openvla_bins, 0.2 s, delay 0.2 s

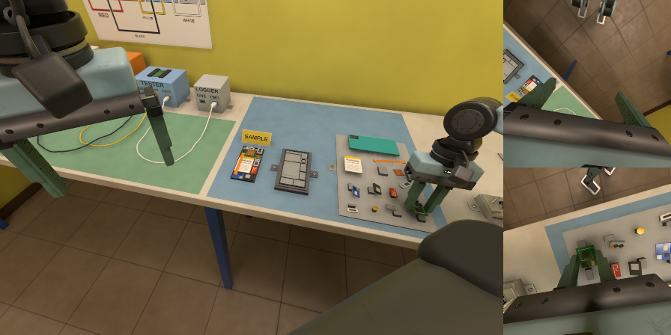R 385 85 522, -6 83 55, -97 -19 17, 31. L -162 1 269, 0 71 71, -91 30 -30, 110. Base. Camera 454, 0 -71 -71

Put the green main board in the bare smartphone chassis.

120 118 125 131 114 118 63 128 128 128 128 128 128 255 128 128 128
